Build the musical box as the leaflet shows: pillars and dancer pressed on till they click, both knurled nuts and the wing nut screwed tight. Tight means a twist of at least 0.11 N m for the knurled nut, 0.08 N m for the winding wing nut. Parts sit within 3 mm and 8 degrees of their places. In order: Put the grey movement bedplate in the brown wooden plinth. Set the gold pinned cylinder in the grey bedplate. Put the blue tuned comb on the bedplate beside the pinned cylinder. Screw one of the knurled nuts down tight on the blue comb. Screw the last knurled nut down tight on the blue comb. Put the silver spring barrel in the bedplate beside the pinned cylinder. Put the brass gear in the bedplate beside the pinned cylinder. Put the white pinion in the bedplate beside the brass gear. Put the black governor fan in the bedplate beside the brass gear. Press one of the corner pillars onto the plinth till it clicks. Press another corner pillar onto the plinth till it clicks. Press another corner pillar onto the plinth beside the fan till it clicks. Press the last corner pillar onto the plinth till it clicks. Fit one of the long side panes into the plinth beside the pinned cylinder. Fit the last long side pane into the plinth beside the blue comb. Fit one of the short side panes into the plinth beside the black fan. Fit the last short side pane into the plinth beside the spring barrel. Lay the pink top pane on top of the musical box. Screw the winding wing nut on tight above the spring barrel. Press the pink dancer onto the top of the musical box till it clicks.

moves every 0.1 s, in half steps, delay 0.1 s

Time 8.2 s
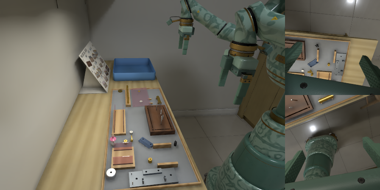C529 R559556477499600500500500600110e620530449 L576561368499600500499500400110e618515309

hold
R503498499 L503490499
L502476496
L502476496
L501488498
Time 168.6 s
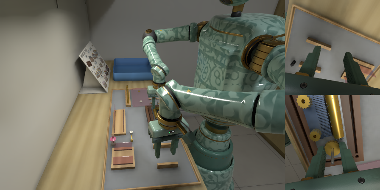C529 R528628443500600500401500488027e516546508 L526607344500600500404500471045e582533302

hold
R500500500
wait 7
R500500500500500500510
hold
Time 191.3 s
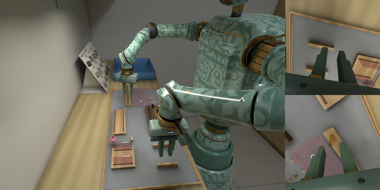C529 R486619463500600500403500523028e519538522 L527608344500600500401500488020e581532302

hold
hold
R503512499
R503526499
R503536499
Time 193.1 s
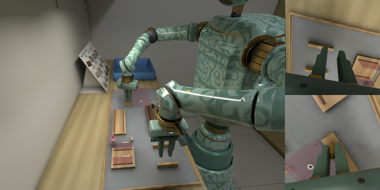C529 R486629463500600500403500523011e519545520 L527608344500600500401500488020e581532302

R500480500
R502468501
R503460499
R500448500
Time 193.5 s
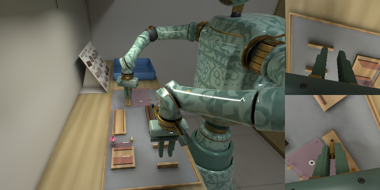C529 R486624463500600500403500523011e519543521 L527608344500600500401500488020e581532302

R501436498
R509420491
R522416478
R545440455
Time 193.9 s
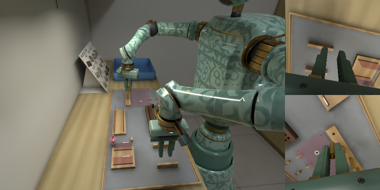C529 R487609461500600500403500523011e519535523 L526608344500600500401500488020e581532302

R566472435
R575494426e486478448
R576498424
R577498422
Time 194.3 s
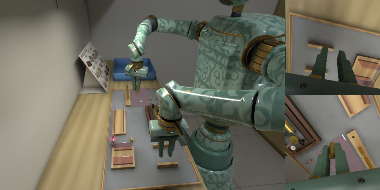C529 R501604448500600501403500524011e517528516 L527608344500600500401500488020e581532302

R576498424498498499500
R579500423
R578500425
R575498426
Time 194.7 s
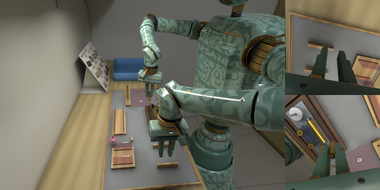C529 R518604431500600501403500523011e515525501 L527608344500600500401500488020e581531302

R576498424
R577498422
R575502426
R567520433
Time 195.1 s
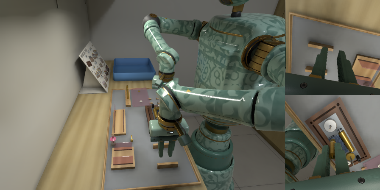C529 R534604415500600501403500523011e516524482 L527608344500600500401500488020e581531302

R555542447
R533558470
R512564490
R501552498
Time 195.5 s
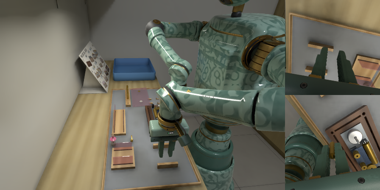C529 R544614405500600501403500523011e520529467 L527608344500600500401500488020e581531302

R499536502
R499516502
R499504502
hold
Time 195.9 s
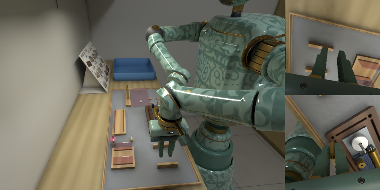C529 R543620405500600500403500523011e520535466 L527608344500600500401500488020e581531302

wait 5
R501500498
R501502498
R501506498
R501508498
